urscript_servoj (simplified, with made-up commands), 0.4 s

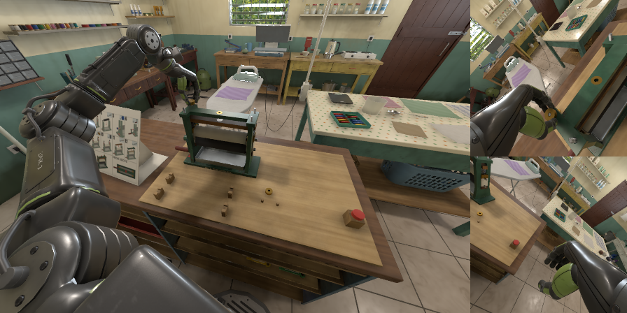R joints 138 81 -91 118 104 -93 26, 351 -328 343, 0 0 -100, 97 26 0, 34, tips 15 22 125, 21 72 125, 4 71 125, -12 72 121, -27 74 109. L joints 107 71 -80 75 89 -80 -2, 521 491 281, -1 0 -100, -100 10 1, 18, tips 17 -33 124, 24 -65 125, 6 -66 125, -9 -41 57, -21 -40 52. Torso joints 431. Base. Head 30 42. Camera 94 43 527, 64 37 -67, 50 -86 0
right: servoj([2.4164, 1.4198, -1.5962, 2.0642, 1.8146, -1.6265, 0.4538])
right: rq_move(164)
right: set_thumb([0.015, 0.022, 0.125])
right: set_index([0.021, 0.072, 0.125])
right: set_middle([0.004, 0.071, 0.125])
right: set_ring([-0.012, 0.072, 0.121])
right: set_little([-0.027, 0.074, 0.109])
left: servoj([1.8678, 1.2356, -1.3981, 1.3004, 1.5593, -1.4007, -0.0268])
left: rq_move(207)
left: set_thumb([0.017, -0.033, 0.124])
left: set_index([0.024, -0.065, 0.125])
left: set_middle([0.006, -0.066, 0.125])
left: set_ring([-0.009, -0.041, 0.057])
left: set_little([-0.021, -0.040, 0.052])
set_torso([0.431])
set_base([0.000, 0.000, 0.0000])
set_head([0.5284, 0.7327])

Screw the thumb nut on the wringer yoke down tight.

right: rq_move(165)
left: servoj([1.8444, 1.0613, -1.3443, 0.8318, 1.8943, -1.6301, -0.9056])
left: rq_move(246)
left: set_thumb([0.015, -0.049, 0.118])
left: set_index([0.023, -0.059, 0.123])
left: set_middle([0.006, -0.056, 0.121])
left: set_ring([-0.010, -0.042, 0.057])
left: set_little([-0.021, -0.041, 0.052])
set_base([0.000, 0.000, 0.0003])
set_head([0.5305, 0.7327])
